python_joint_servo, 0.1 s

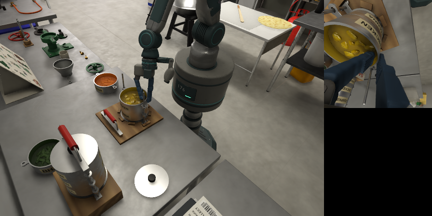R joints 9 17 137 69 20 -111, 470 7 115, 34 26 -90, -60 80 1, 11. Torso joints 219. Camera 922 469 707, -54 -45 -71, -67 74 5
arm.servo_j([0.164, 0.305, 2.389, 1.202, 0.347, -1.933])
arm.gripper.move(0.011)
torso.move(0.219)

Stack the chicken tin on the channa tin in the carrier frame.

arm.servo_j([0.163, 0.304, 2.389, 1.201, 0.345, -1.932])
arm.gripper.move(0.022)
